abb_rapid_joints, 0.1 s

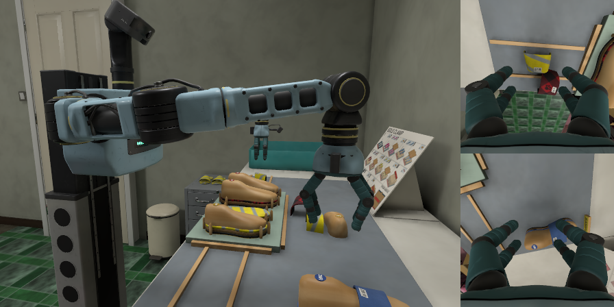R joints 93 24 -84 44 -93 96 -146, 630 -249 163, 1 0 -100, 97 -25 1, 56, tips 19 -36 131, 19 36 131, -19 36 131, -19 -36 131. L joints 91 87 -85 102 -89 96 -72, 413 459 144, -1 0 -100, 6 -100 0, 74, tips 19 45 131, 19 -45 131, -19 -45 131, -19 45 131. Torso joints 644. Base. Camera 549 -775 366, -21 96 -17, 98 22 0
T_ROB_R: MoveAbsJ [93.1,24.4,-84.0,43.7,-93.5,96.4,-146.5], vmax, fine, tool0;
T_ROB_R: g_MoveTo 55.8;
T_ROB_R: Set_thumb [18.7,-36.1,131.0];
T_ROB_R: Set_index [18.6,35.8,131.3];
T_ROB_R: Set_middle [-18.6,36.3,131.2];
T_ROB_R: Set_ring [-18.6,-36.1,131.2];
T_ROB_L: MoveAbsJ [91.1,87.1,-85.2,102.0,-88.7,95.9,-71.7], vmax, fine, tool0;
T_ROB_L: g_MoveTo 74.4;
T_ROB_L: Set_thumb [18.5,45.3,130.7];
T_ROB_L: Set_index [18.6,-45.3,131.1];
T_ROB_L: Set_middle [-18.6,-45.1,131.2];
T_ROB_L: Set_ring [-18.6,45.2,131.0];
Set_torso [643.8];
Set_base [0.0,0.0,0.0];

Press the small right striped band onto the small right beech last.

T_ROB_R: MoveAbsJ [93.1,24.4,-84.0,43.7,-93.5,96.5,-146.5], vmax, fine, tool0;
T_ROB_R: g_MoveTo 56.1;
T_ROB_R: Set_thumb [18.8,-36.0,131.1];
T_ROB_R: Set_index [18.6,36.9,131.1];
T_ROB_R: Set_middle [-18.6,36.7,131.2];
T_ROB_R: Set_ring [-18.6,-36.8,131.2];
T_ROB_L: MoveAbsJ [86.3,87.4,-88.4,102.4,-90.6,88.2,-71.6], vmax, fine, tool0;
T_ROB_L: g_MoveTo 81.0;
T_ROB_L: Set_thumb [18.5,48.6,130.7];
T_ROB_L: Set_index [18.6,-48.7,131.0];
T_ROB_L: Set_middle [-18.6,-48.6,131.2];
T_ROB_L: Set_ring [-18.6,48.6,131.0];
